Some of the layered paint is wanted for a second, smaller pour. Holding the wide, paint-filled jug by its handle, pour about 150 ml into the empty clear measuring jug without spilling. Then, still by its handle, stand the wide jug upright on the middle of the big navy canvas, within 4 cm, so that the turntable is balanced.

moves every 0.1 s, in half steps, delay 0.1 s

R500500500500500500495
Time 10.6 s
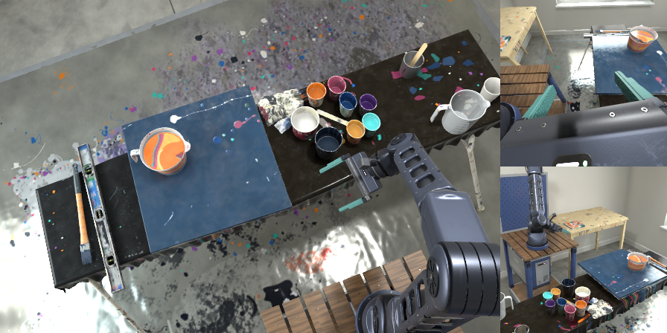C569 R526816350418552474460481590110e569699274

R494502501501502498500
R484504502500504496491
R466508504503508492500
R448514507503512488495
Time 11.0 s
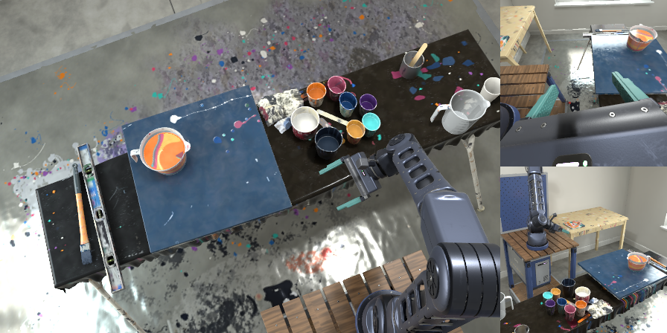C569 R525817350419553476461481590101e569699274

R421522511505518482500
R400528514507524478495
R381534519509528475500
R373536520510532473496
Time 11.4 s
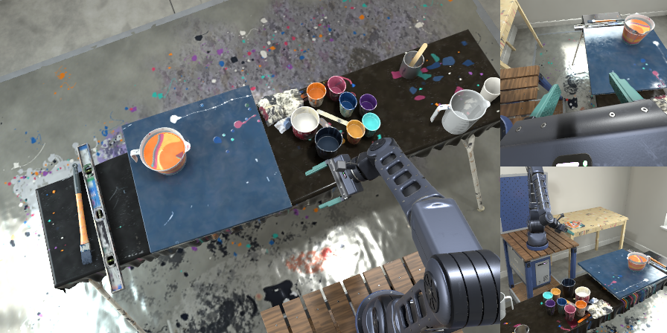C569 R512821352423561485468482593091e568699270

R367536522512536474500
R366534521512538477495
R364534522513540480500
R364532522512540484496
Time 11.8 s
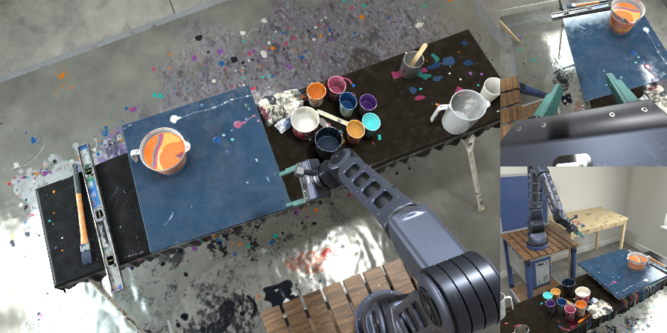C569 R488827356432573505486480597082e565699269

R363532521513542487500
R363532521514542490495
R384526518514536493500
R418518514510526495500
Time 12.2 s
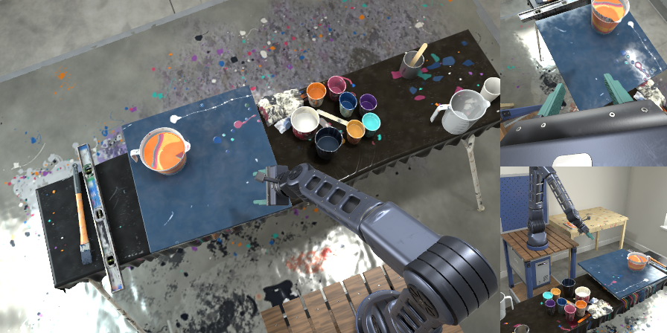C569 R469832359439576522503474597073e561699274

R448510507507518497500
R463508505504512500500
R469506504504510500500
R472506506504508500500
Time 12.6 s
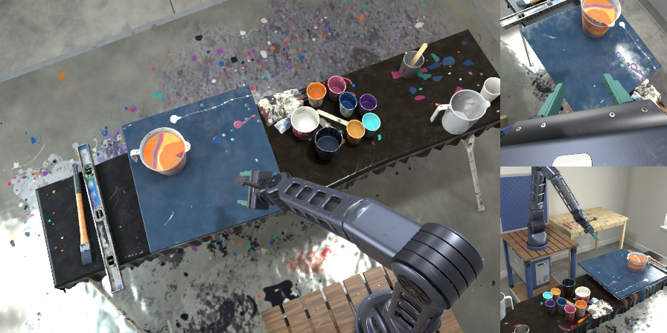C569 R460834360443576532513470595073e557700280

R471504505503508499500
R472504506503508499500
R471506505503508499500
R473506504503508499495
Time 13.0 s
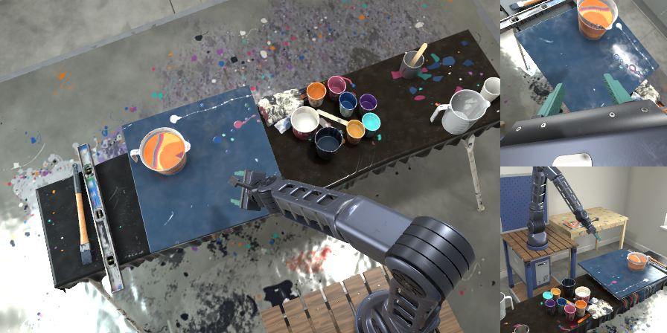C569 R455835361445576536517469593073e555701283

R475506503503508499500
R479506503504508500500
R480504501504508500500e461502482
R482504503
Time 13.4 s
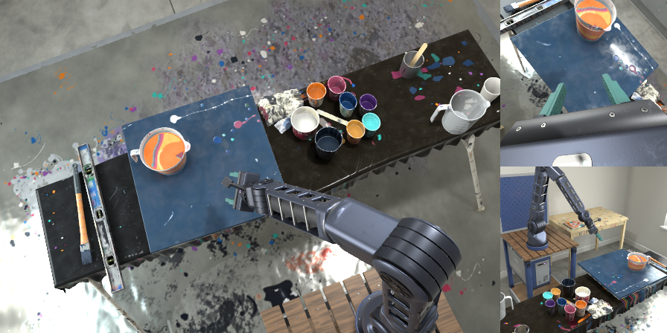C569 R451836361447575538521468592068e550702283

R481504504503508502500
R482504505502508501500
R481502504502508501500
R481502504503506499500
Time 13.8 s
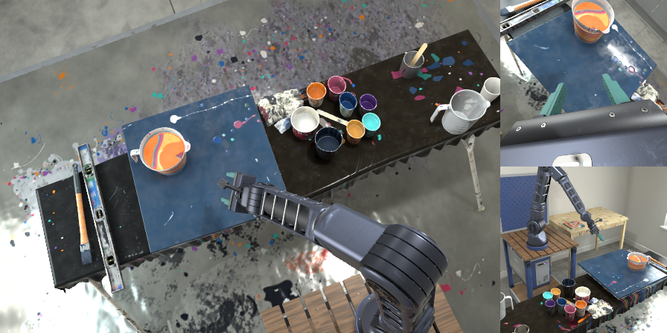C569 R448837362448574542525466591068e543702280

R482504503503506499500
R482504503503506499500
R482502503502506501500
R481502504502506501500
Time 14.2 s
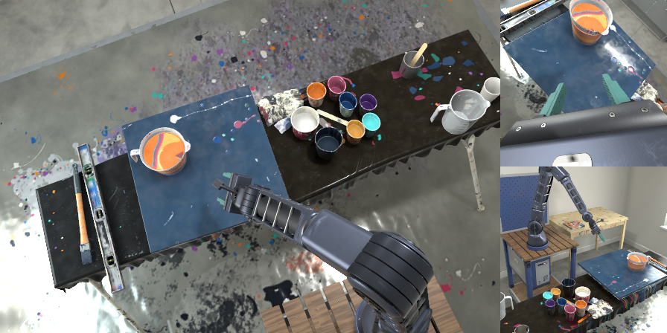C569 R445838362449574544527465590068e538703277

R481504504502506501500
R481504504504506500500
R478506505504508500496
R469506504504510500500
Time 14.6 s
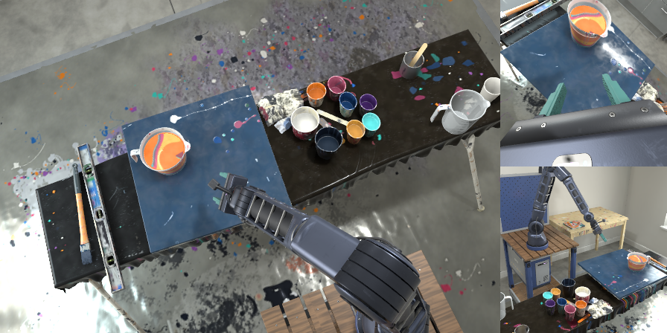C569 R442838363450573547531464588068e533704275

R461508506506512502500
R455508507506514502500
R455508507506514502500
R455508507505514503495
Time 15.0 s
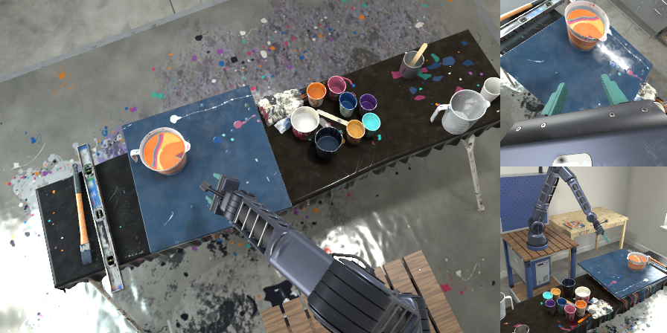C569 R435840364454571553538462585064e518709265

R442510508507518504500
R426516512510524506500
R409518513512530508495
R398520515515532510500
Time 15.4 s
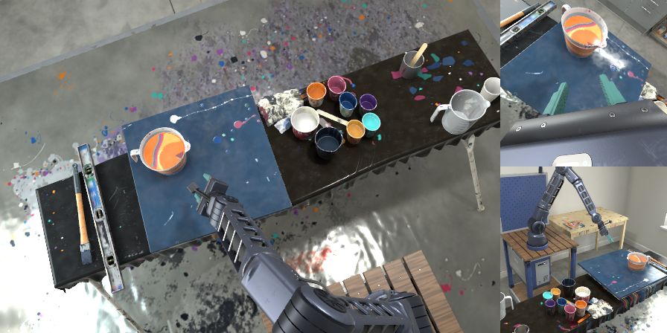C569 R427842365457568559546460579054e506714256

R390520515517534511496
R386522515517534514500
R382524514517536514500
R379524515518536516495
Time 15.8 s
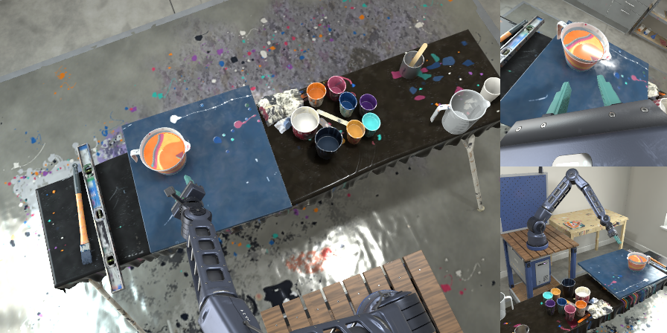C569 R409845368466561572563458565050e480735237

R373526516519538519500e384668433
R370526517520538520495e397664457
R368528517520538520500e408652484
R369530518522538521500e419636507
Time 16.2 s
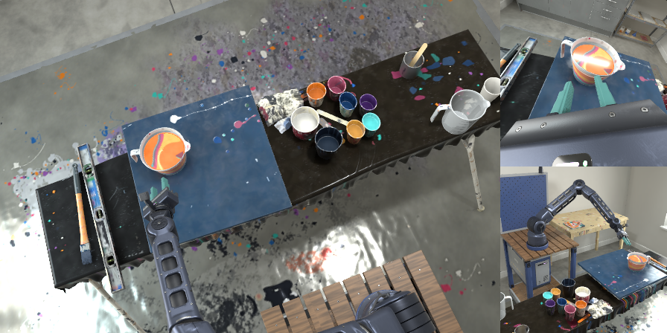C569 R389849370477550583579459546040e461761225

R379532522519534522500e428616535
R392536528519530519500e439594558
R410540540515524517500e447574575
R432546547513518513500e457558582
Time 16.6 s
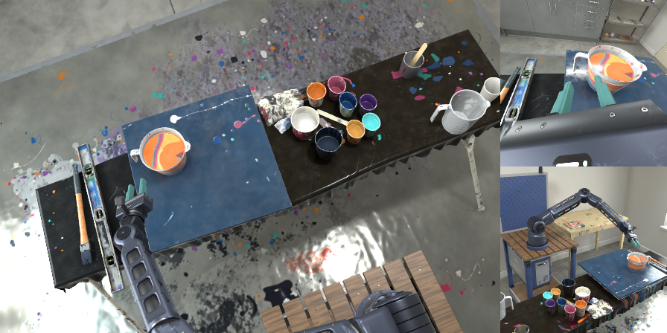C569 R368855375490538592590465524040e447783232

R456546550e468540579
R474540548504506505500e477526569
R488530540e487512553
R495522530e492506538
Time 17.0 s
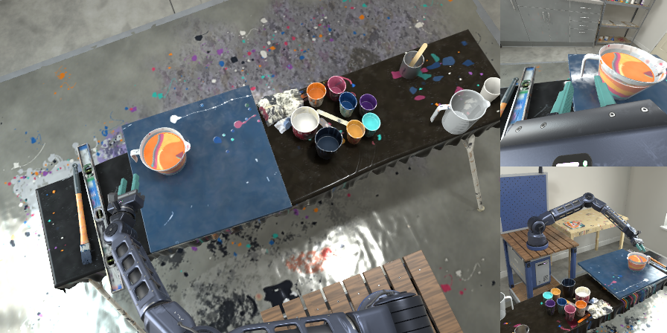C569 R362862383494534594593468518040e442788244

R499512521e497502524
Re497502512
R500504507
hold
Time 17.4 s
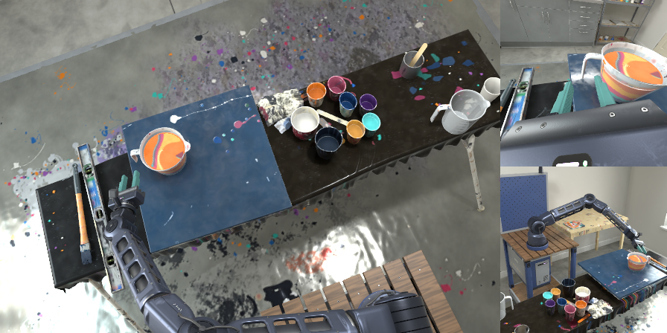C569 R362863385494534594593468518040e442789247

hold
hold
hold
Re505482515
Re511464535
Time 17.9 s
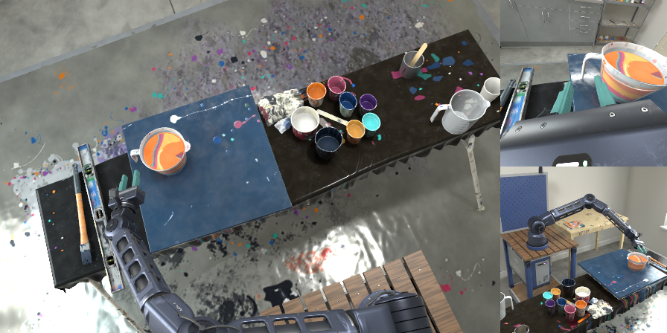C569 R362864385494534594593468518040e442789247

Re516448553
Re519442562
Re521442568
Re522444573
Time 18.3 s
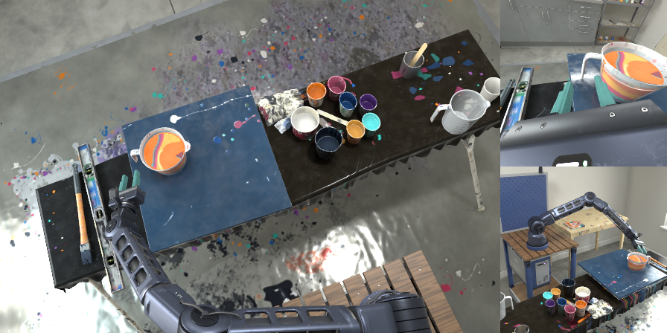C569 R362864385494534594593468518040e444780256

Re524446577
Re526450581
Re527454584
Re529458588
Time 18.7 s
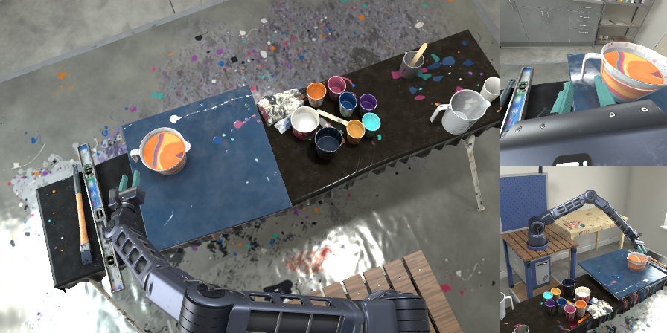C569 R362864385494534594593468518040e447774265

Re530464590
Re530470590
Re522478569
hold
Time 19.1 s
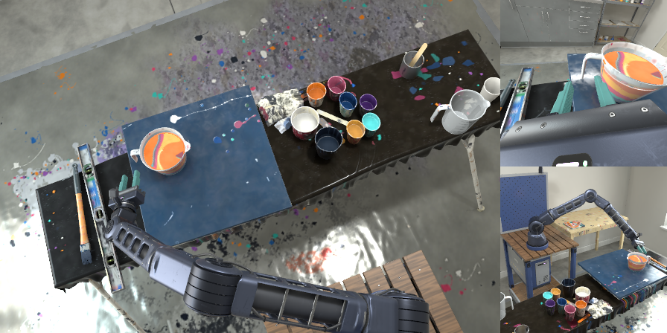C569 R362864385494534594593468518040e453767283

hold
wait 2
R500502504
R500504512
R497510524
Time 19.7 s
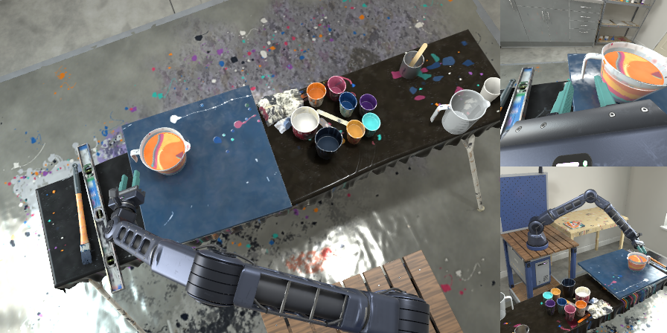C569 R362864385494534594593468518040e453767285

R496516536
R494522546
R494524551
R495522549
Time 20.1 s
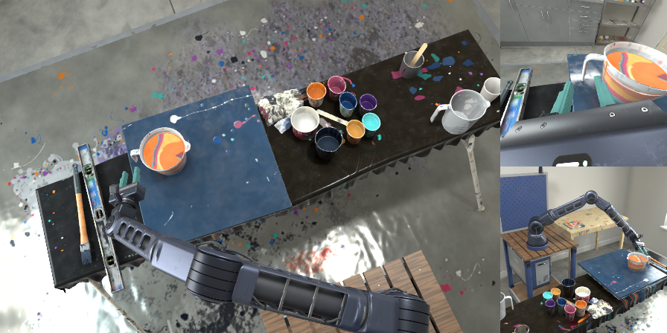C569 R361866391494534594593468518040e452771289

R496518547
R497516546501500498500
R497516541500498496500
R497512534502496489500
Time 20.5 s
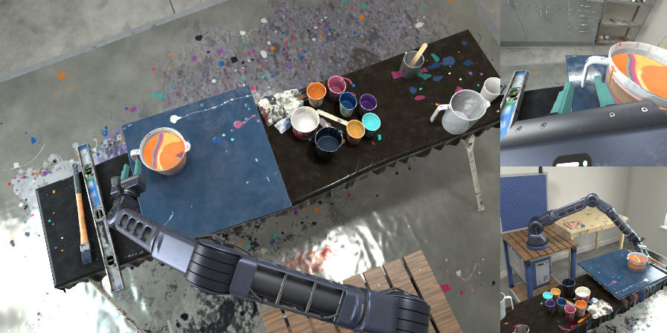C569 R360870399494534594593467518040e450775294

R499510531502494482500
R498508525501490472500
R500506519503488466500
R499504513502486463500
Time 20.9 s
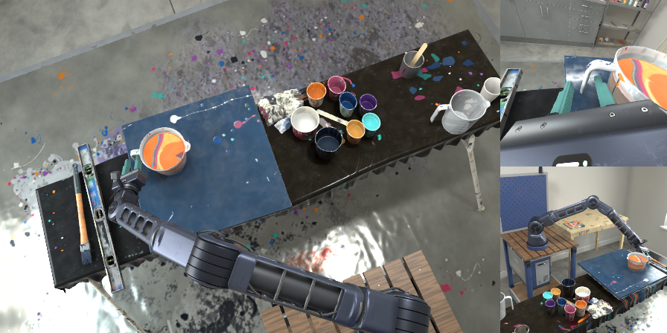C569 R360871404494534594588458521040e450778297

R499504509503486466500
R500502507501490472500
R500502504501492479500
hold
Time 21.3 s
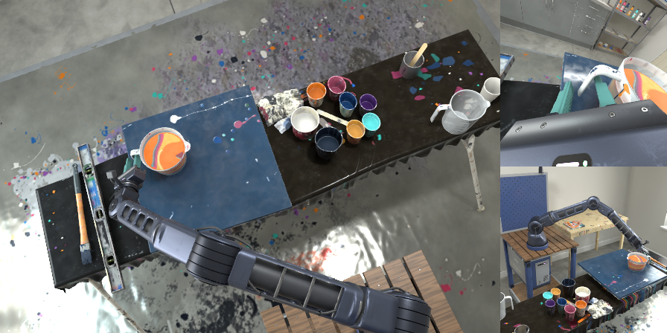C569 R360872405494534594578443526040e450778298

hold
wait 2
R500498500500500500460
hold
hold
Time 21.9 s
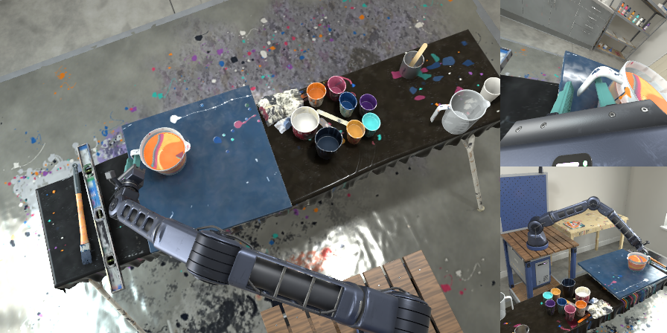C569 R360872406494534594575439527040e450778298

R500500500
hold
hold
hold
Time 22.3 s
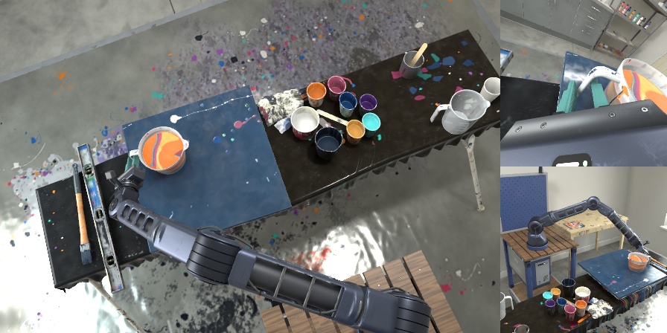C569 R360872406493534594576441527026e450778298

hold
R502496501
R502490501
R502482501
R503470499
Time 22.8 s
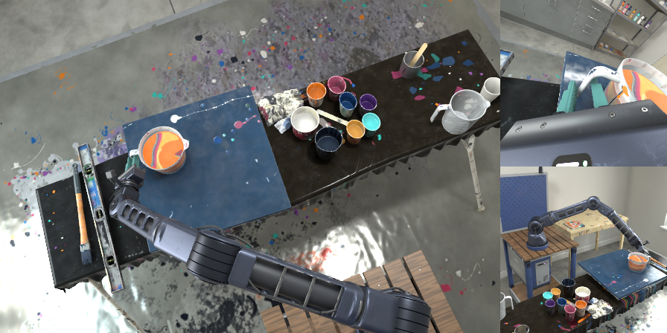C569 R360872406493535593577442528026e451778298

R501456498
R501450498
R501446498503500488500
R501450498504500486500e508482491
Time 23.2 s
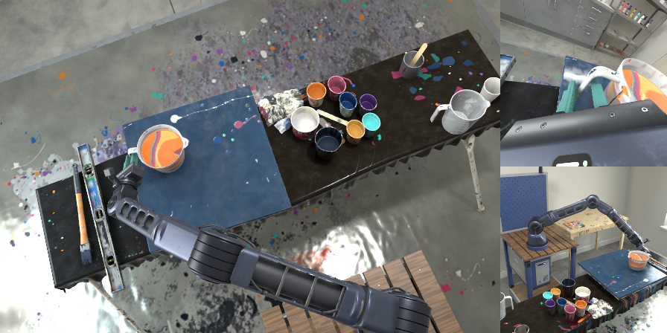C569 R360866406493535593577443528026e453774298

R501460498504500486500e505486492
R501474498504500486500e501492491
hold
R503488499
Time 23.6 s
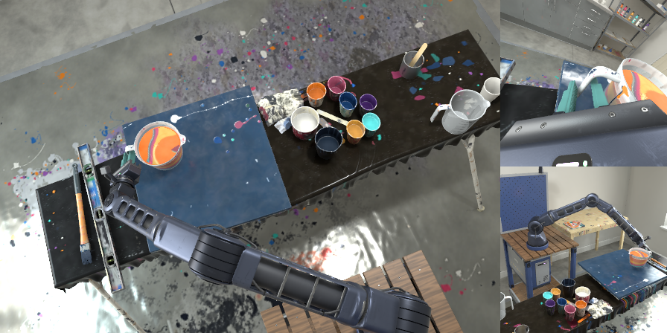C569 R360862406493535594576441527026e453772298

hold
hold
R501494498503500488500
R503494499
R509492501
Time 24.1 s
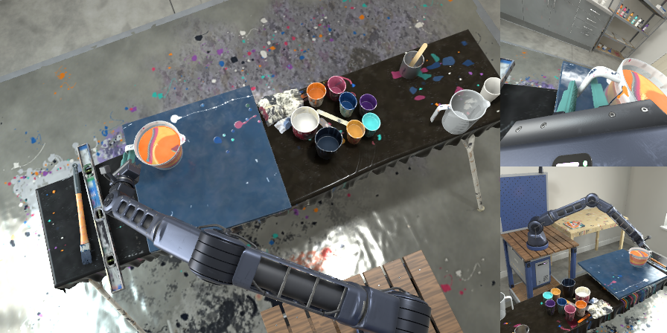C569 R360861406494534594575440527026e453772297

R517490504
R529486507503502492500
R543484511503504492500
R560478517503506492500
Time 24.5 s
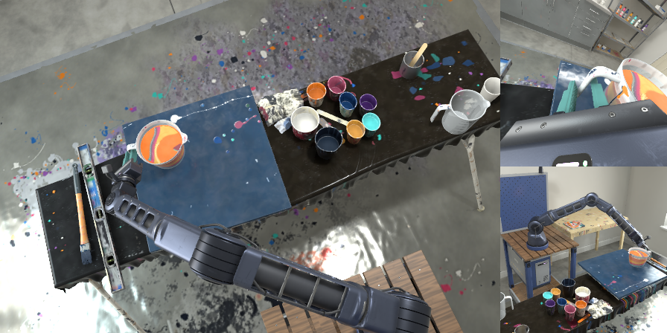C569 R363860407494534594576440526026e455770297

R576474523503506492500
R594472527502506494500
R608470531502508494500e540438497
R620472535500510493500e543438499
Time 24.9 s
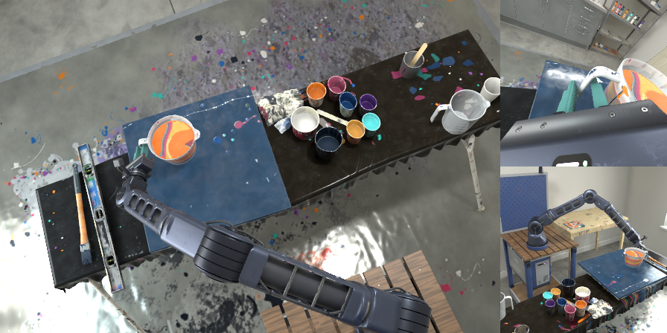C569 R374857410496534594577441524026e458764298

R628474537500510493500e543440499
R633478538501510491500e544444502
R636482540503510492500e542450505
R639486539502512489500e541456507
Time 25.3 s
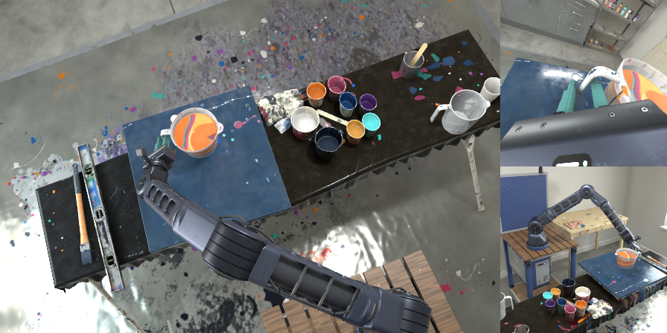C569 R394854417501535594579443521026e465754298

R639488539501512491500e538460508
R640492540502512489500e537464509
R640492540502512489500e536466511
R642496541502512489500e534470514
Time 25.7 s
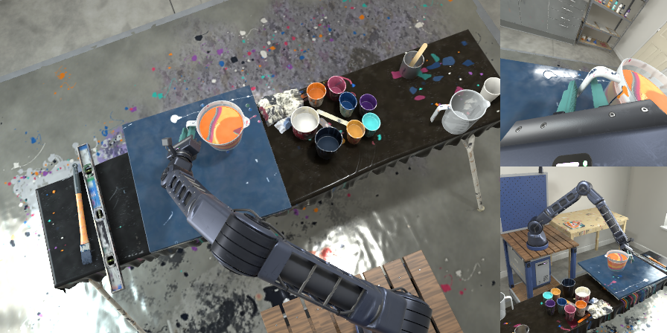C569 R416853423506535593581443516026e472747300

R640494540502512489500e535472515
R642496539502512489500e534474517
R640494540502512489500e533476519
R640494540502512489500e533478519
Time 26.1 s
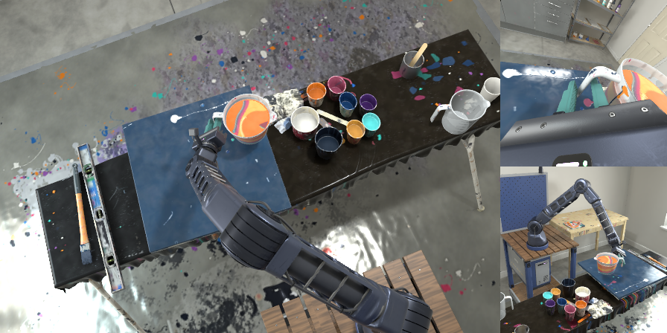C569 R442853431512534593582443510026e479741304

R640494540499512490500e532480521
R642494541499512490500e533482523
R642494539499512490500e533482526
R643494540500512488500e532486528
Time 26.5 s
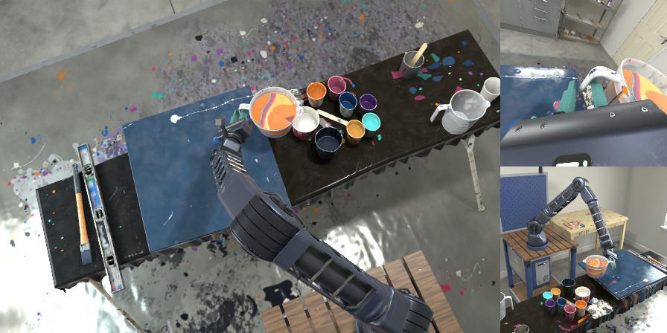C569 R464853438518535592582443505026e485738308

R640496538500512488500e531488529
R640496540502512489500e532490532
R642494539501512491500e532492532
R640494540499512490500e533492533
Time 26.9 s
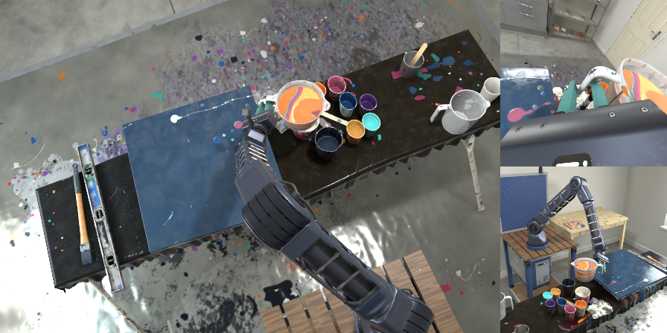C569 R486853445524534591582443500026e491736315

R642494539499512490500e533494533
R640494540499512490500e533496538
R642494539499512490500e533498538
R642496539499512490500e535500539
